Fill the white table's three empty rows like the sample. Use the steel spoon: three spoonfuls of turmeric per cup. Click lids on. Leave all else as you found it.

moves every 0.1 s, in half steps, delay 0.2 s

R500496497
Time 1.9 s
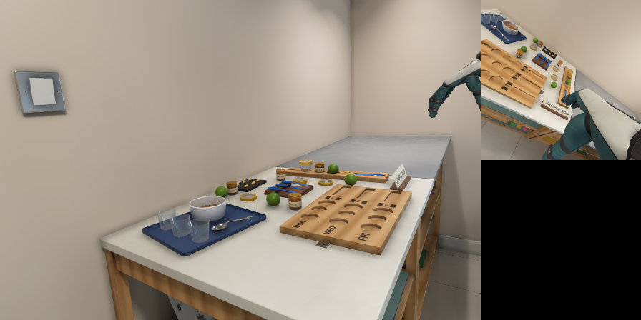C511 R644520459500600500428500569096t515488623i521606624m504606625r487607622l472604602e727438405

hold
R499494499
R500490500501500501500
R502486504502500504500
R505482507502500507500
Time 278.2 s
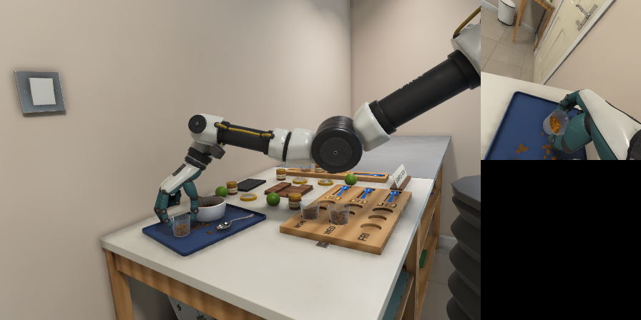C511 R453570428500600500408500462045t515515625i524575626m506575626r490541566l478539560e544526401

R503492497m500496499r500500497l501501497
R503474497t500512499i500495500m500494499r500500497
R501454499i500494499l500500498
R501432499m500493499r500500497l500500498
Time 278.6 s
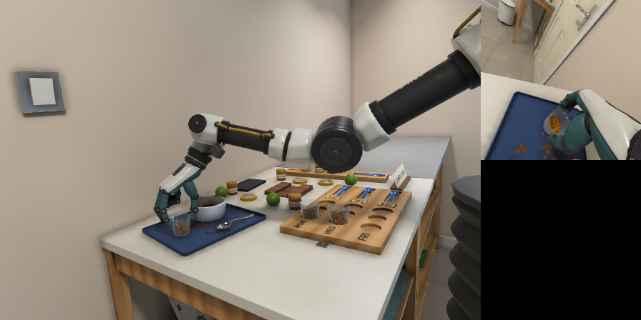C511 R453570428500600500408500462042t516518624i523575625m506573625r490541563l479540557e544526401

R503422497l500500498
R503430497
R503446497r500501497l500501498
R503470497
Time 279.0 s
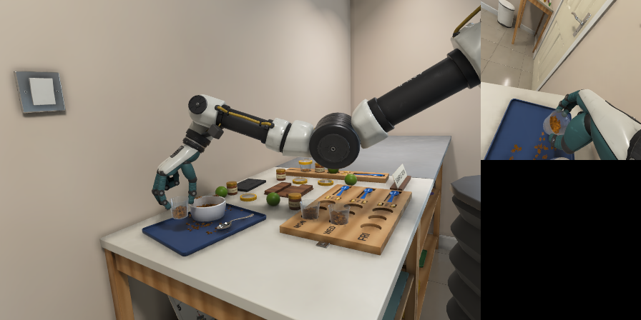C511 R453557428500600500408500462041t515517625i524574625m506573625r490541560l479540554e543524402

hold
Rr500501498l500501498
R501496499
hold
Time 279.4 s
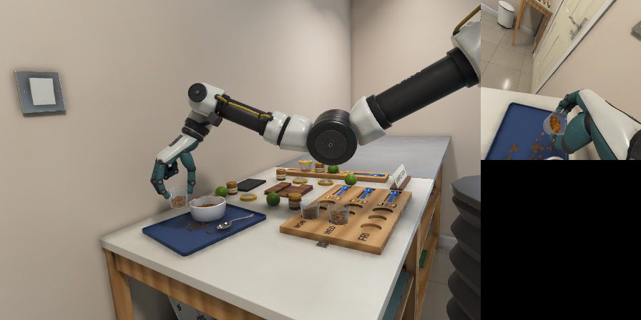C511 R453552428500600500408500462041t515517625i524574625m506573625r490542557l478541553e542522403

B499500497
B495502487
B488505470
B481509453
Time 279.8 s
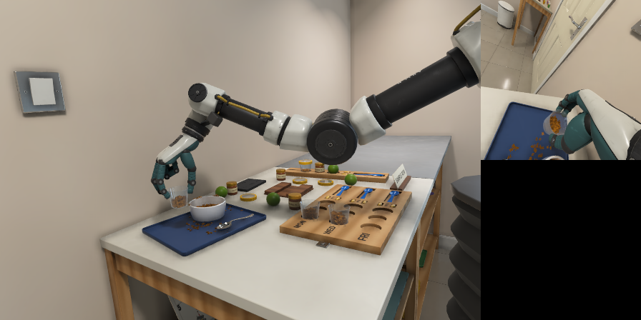C511 R454552429500600500407500462041t515517625i524574625m506573625r490542556l478542551e542522403

B476511439
B473513433
B473513432
B474512436
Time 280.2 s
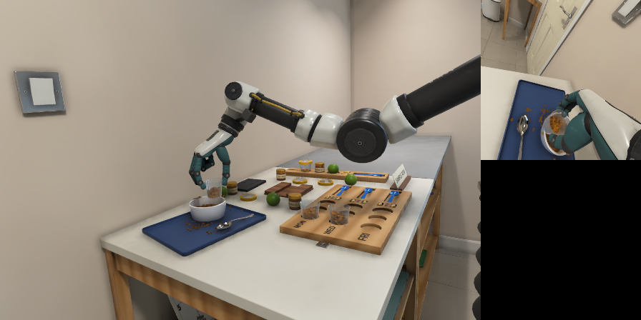C511 R478552445500600500403500476041t515517625i524574625m506573625r490542556l478542551e560523406

B479509446
B485507460
B491504476
hold
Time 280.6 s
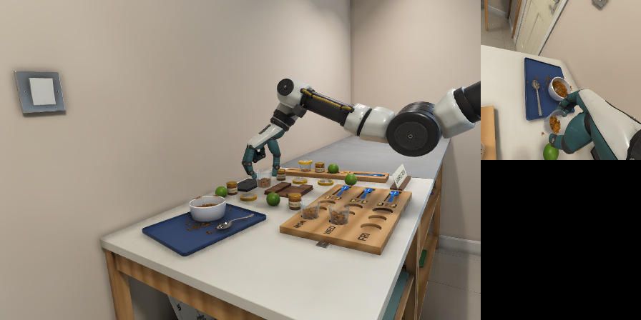C511 R511552458500600500400500493041t515517625i524574625m506573625r490542556l478542551e585522406

hold
hold
hold
Rt501512498r499501500
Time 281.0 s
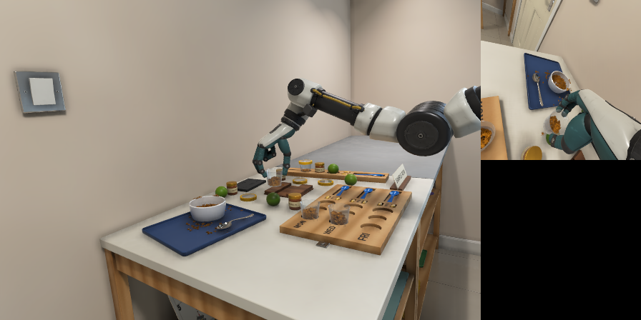C511 R516552460500600500400500496041t515517625i524574625m506573625r490542556l478542551e591522406

hold
hold
hold
hold
